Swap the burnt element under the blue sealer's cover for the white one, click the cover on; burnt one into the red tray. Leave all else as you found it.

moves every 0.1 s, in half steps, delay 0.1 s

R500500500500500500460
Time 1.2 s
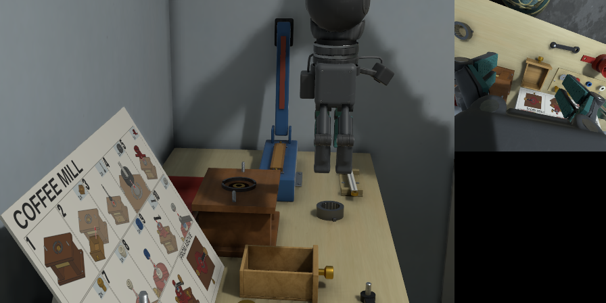C518 R542577485501600500489500401112e594472583

R498502507500504500460
R498504518500508500460
R498506539500516500460
R493510562500526500476
R491514578500532500500e526490542
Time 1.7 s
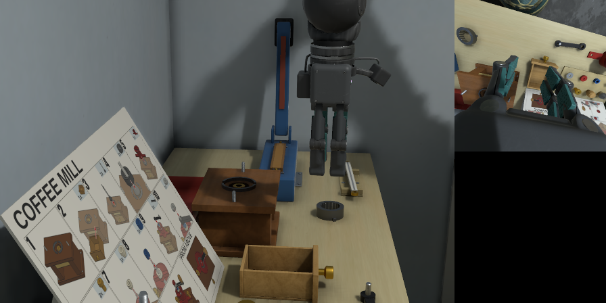C518 R541578493501600500476500403046e598470587

R490516583500534500500e527492545
R491518584500536500500e530490540
R491516584500536500500e530490536
R490514583502536499500e531490533
R490516583502536499500e530492529
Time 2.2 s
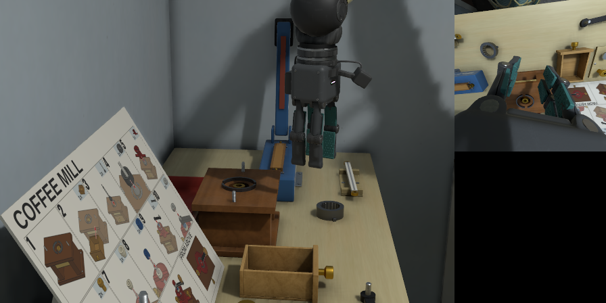C518 R539583514501600499448500414046e604468597

R491516584501536502500e530492529
R491516584501536502500e529492527
R489516585502536499500e528494524
R488516583502536499500e525496523
R490516583502534499500
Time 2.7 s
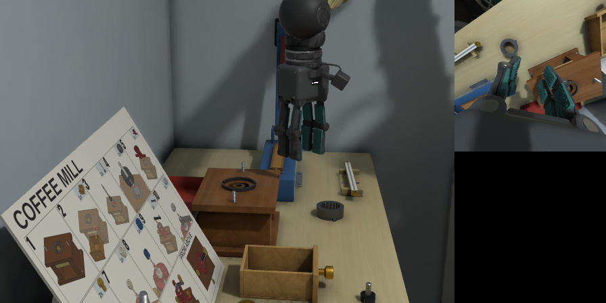C518 R535588540501600499420500440046e613466607

R491516584500534500500
R491516584501536502500e523496517
R491516584503536501500e521498516
R491516584502536499500e518498513
R488516583502536499500e515498512
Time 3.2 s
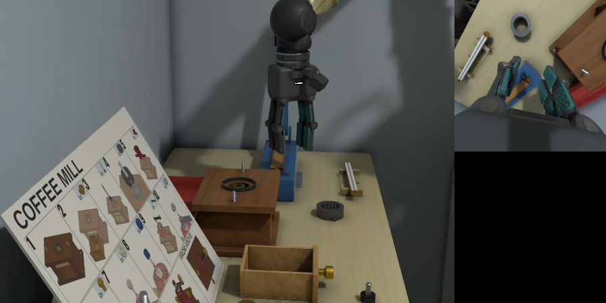C518 R533592563501600499405500470046e619466613

R488516583502536499500e512498510
R490516583503536501500e510500509
R489516581503534501500
R491514578500532500500
R491510563500528500500
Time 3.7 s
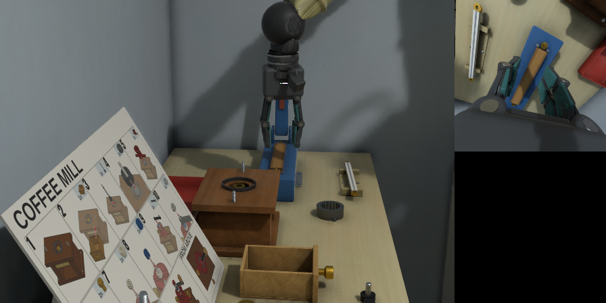C518 R530597584500600499400500500046e621466616

R496506540503518501500
R499504520503510501500
R498502507
hold
R500500500
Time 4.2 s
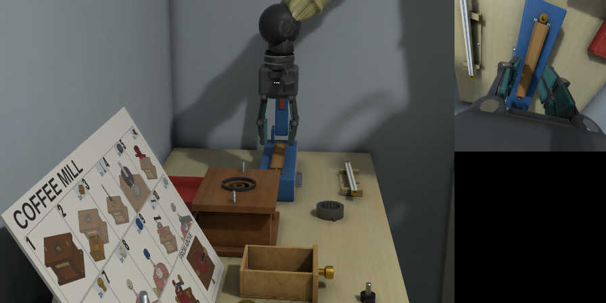C518 R529598592500600499401500512046e621466617

hold
hold
R500502500
R502510499
R504518499502498499500e489506504
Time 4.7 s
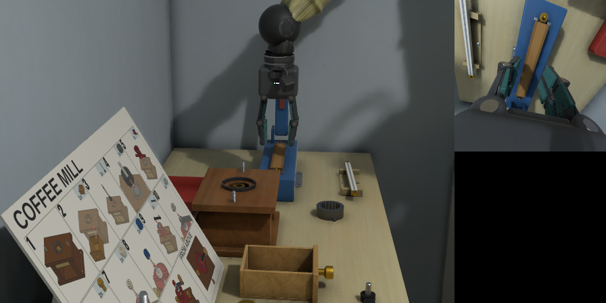C518 R530599592500600499401500512046e621466616

R504528499e482508504
R502532499e478508499
R502528499e482506496
R500520500e486504497
R500510500e491502499
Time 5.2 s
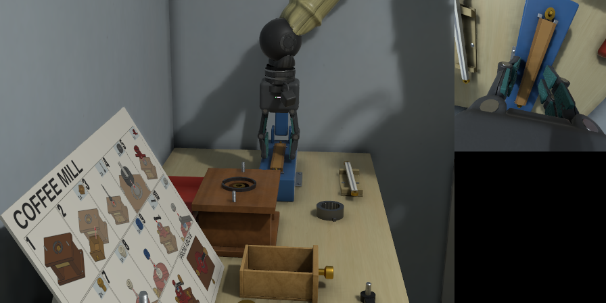C518 R530606592500600500401500511046e616468616

Re497502499
hold
R500500500500500500460
R500500500500500500460
R500500500500500500460
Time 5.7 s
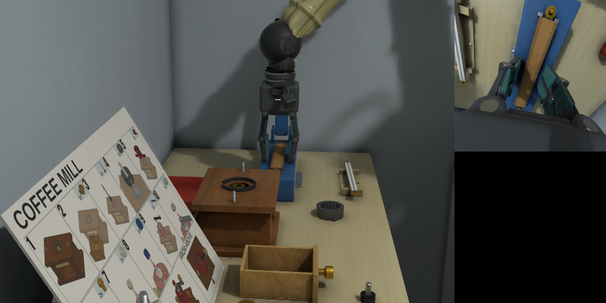C518 R530607592500600500401500511025e616468616

R501498497500500500474
hold
R501494497
R501488497
R501480497
R500478500
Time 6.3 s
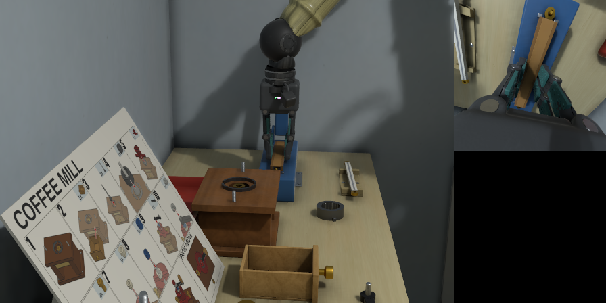C518 R530605592500600500401500511025e617468616

R498478501
R500476500
R502484499
hold
hold
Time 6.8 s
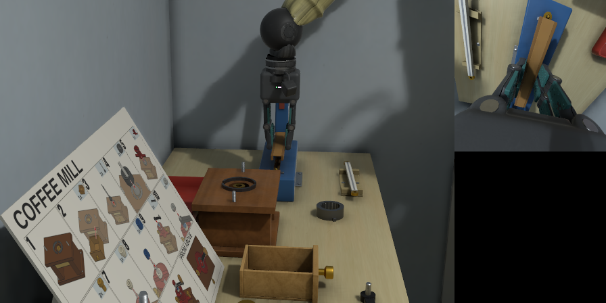C518 R530600592500600500401500511025e620466616

R512500498
R528498496
R553498493e538490505
R574502492499500498500e551486506
R578508492e549486501
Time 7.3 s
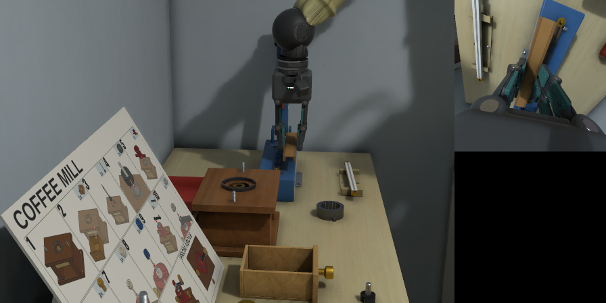C518 R541601591500600500401500512025e628464617

R571520491e535490498
R546546491e497500493
R522566496e460508489
R506568500e445512489
R502558499e449512489
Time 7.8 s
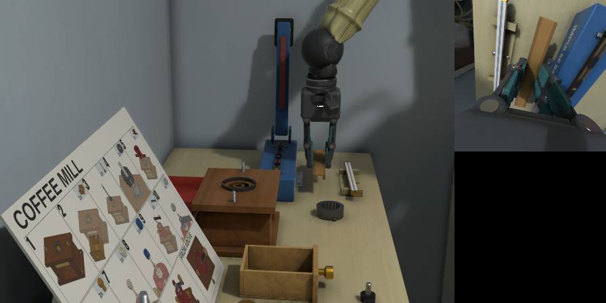C518 R552612589501600500401501511025e629463615

R500538500
R500522500
R500510500
hold
R500502500
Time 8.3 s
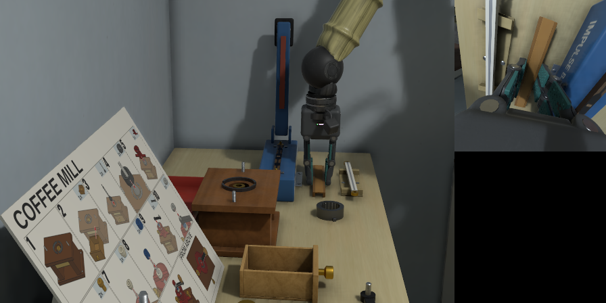C518 R552619589501600500401501511025e620465613

hold
R502502499500500500513
hold
hold
hold
R500498500
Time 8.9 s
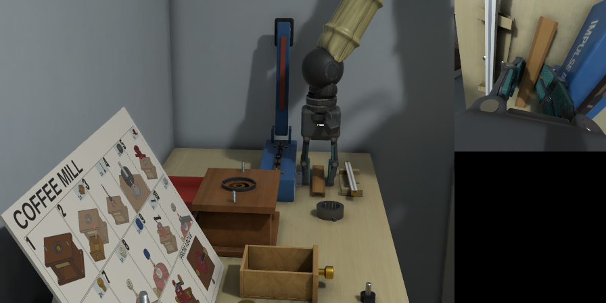C518 R552620589501600500401501511038e620465613

R499488498
R499476498
R500454500
R498436501500500500494e554490518
R492432501e551492522
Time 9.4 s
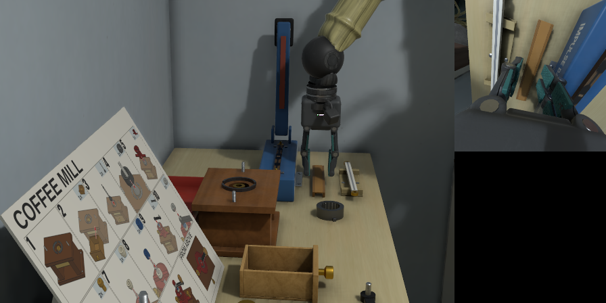C518 R552610589501600500401501512038e629463615

R480442503e533496515
R457464510e497506510
R435482515e465512509
R423496518e447518507
R426502515e445518506
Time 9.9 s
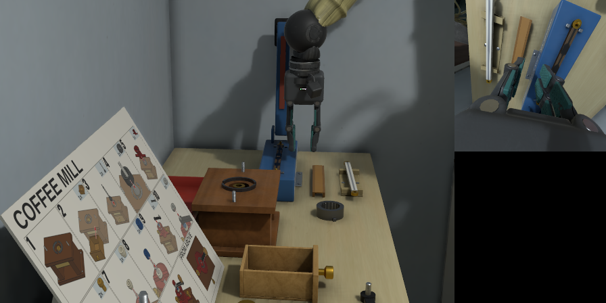C518 R539601593501600500401501511032e626465618

R446512509e452516503
R468522506
R486524503
R496518501
R500510500
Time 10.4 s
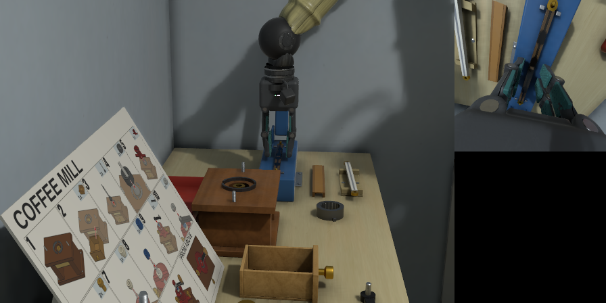C518 R530606594501600500401501511032e617468618

R502506499
hold
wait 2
R499500498
R499502498500500500468
hold
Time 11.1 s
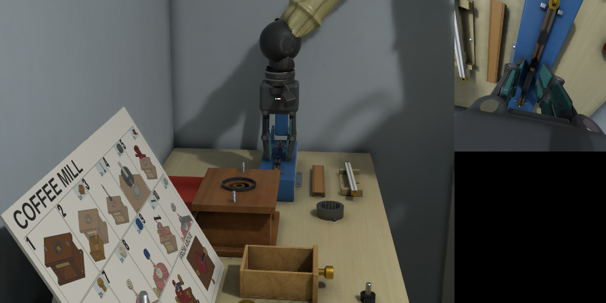C518 R530607594501600500401501511032e616468618

hold
hold
hold
R502492499
R502486499
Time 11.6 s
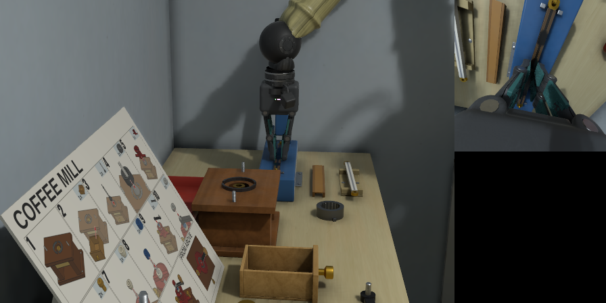C518 R530607594501600500401501511011e617468618

R499480498
R499476498
R500476500e516498509
R502480499
R500490500
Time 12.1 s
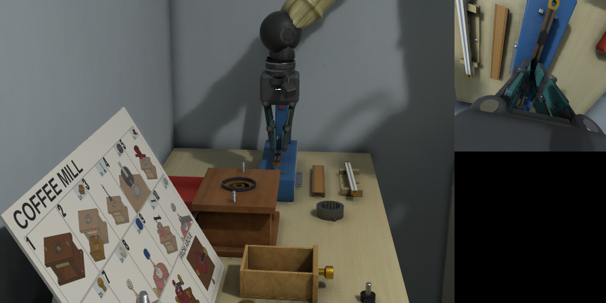C518 R531601594501600500401501511011e621467619

hold
hold
hold
R487498499
R468498495
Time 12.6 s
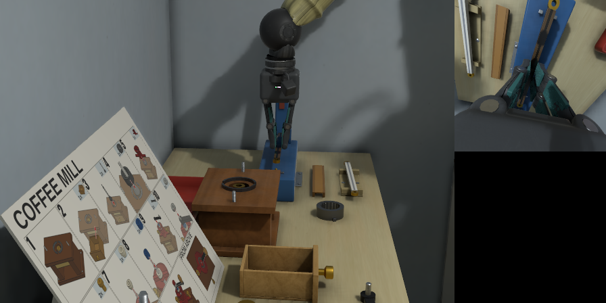C518 R530601594501600500401501511011e621467619

R443498489
R418498486e438520489
R401496481e427528489
R396496479e425530481
R396496468e425530470
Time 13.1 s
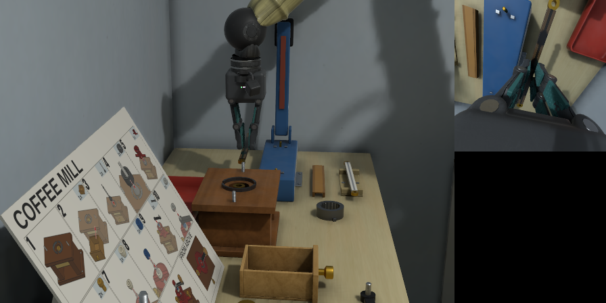C518 R510600591502600500401502511011e607472616

R402498455499502503500e427530463
R414500436e432528455
R424500422e437526446
R441500409e447520439
R453504402501502502500e455518436
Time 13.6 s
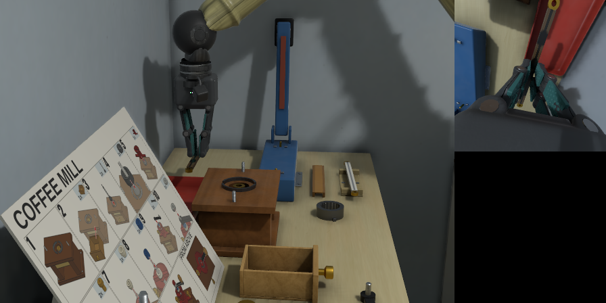C518 R486600575501600500401501512011e587480605

R460510404e459520436
R464520409e459522443
R476544434
R487564460
R496568484
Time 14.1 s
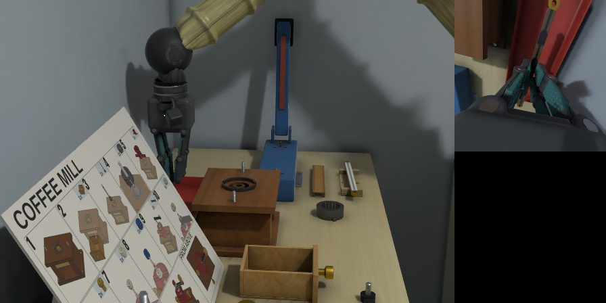C518 R476609552501600500401501513011e573488587

R499556496
R500538500
R502524499
R503512501e496506508
hold
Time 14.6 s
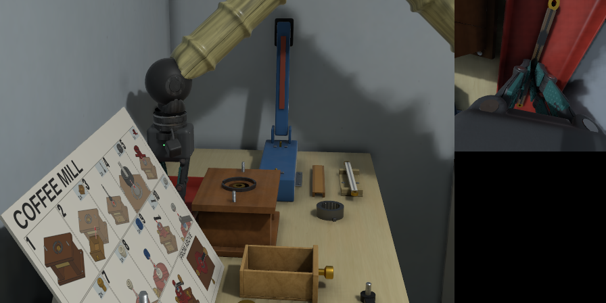C518 R476619551501600500401501513011e569491585

hold
R499500498
hold
hold
R500500500500500500515
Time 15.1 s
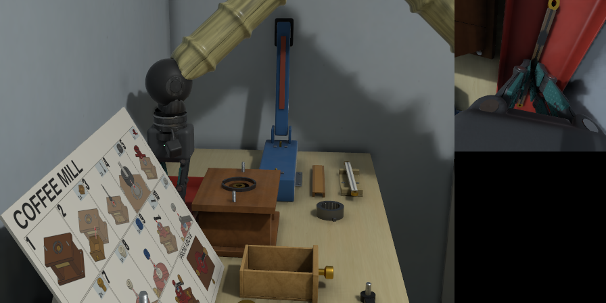C518 R476619552501600500401501513011e569492586

hold
hold
hold
R500492500
R500482500
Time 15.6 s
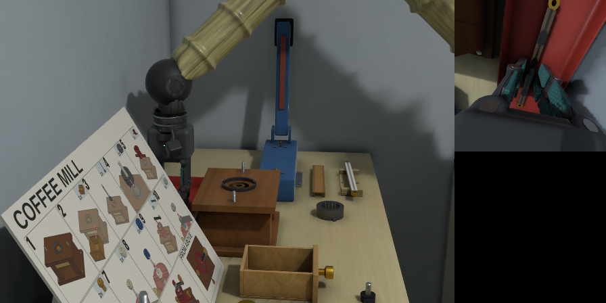C518 R476618552501600500401501513026e569492586

R502460499
R501438497
R505428502500498500508
R511438513e531474520
R526458529
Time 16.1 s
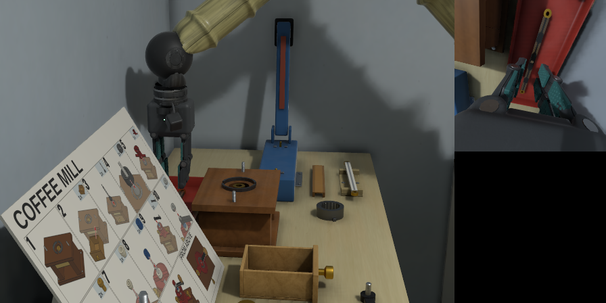C518 R478603553500600500401500512035e576485588

R544482550
R561494561500498500500
R572498563e556468552
R584498559e561468550
R591500549e567466541
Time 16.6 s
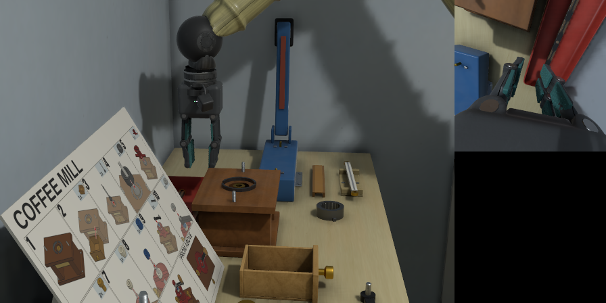C518 R495601568500600500401500511034e590477600

R594500535e569466532
R598500528501498497500e571466525
R599498525e572468522
R599498525e575470523
R599500525500498500500e575474523
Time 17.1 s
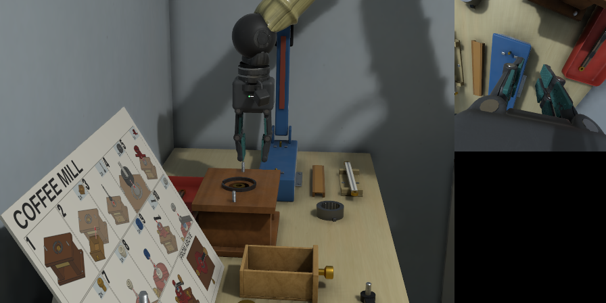C518 R521601576500600500401500511034e610468608

R599500525e577476523
R601498524501498497500e579478522
R601500524e580482519
R587500523e570486517
R564500517e551500541
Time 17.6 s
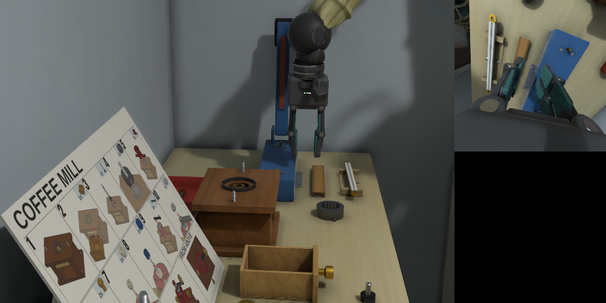C518 R548601583500600500400500509034e632462614

R547500512e535526594
R543502512e526552633
R500502511500500500500
hold
R503504507500500500500
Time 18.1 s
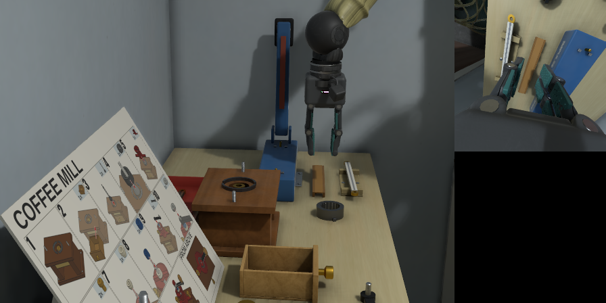C518 R553601584500600501400500509034e635464620

hold
hold
R501500502
R500500496
R500502487
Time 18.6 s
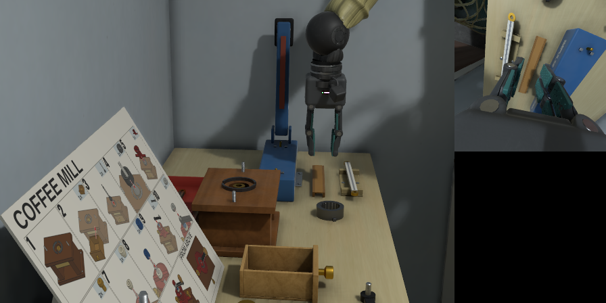C518 R553601584500600501400500509034e635463619

R498502484
hold
hold
hold
hold
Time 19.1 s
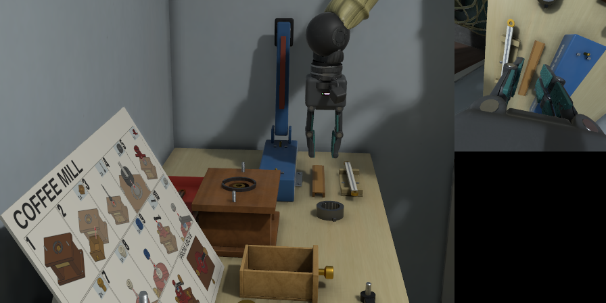C518 R553601582500600501400500509034e634463617

hold
hold
hold
Re493494498
hold
R499502498e488488496
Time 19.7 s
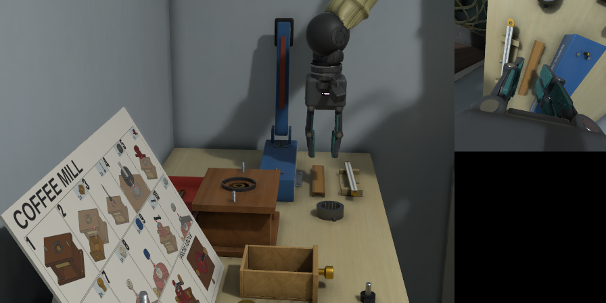C518 R553601582500600501400500509034e634462617

Re485484495
R500500500e483482494
Re483482494
Re481480494
Re478478493
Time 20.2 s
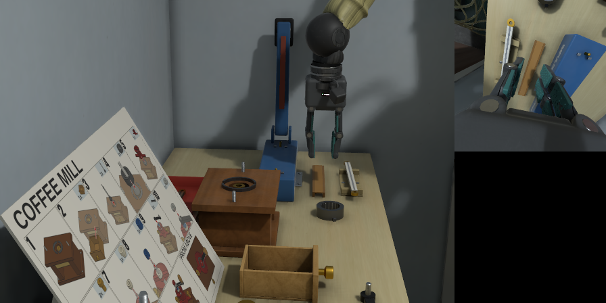C518 R553602582500600500400500509034e629457616

Re476476492
Re473474491
Re471474490
Re468472488
Re465472487
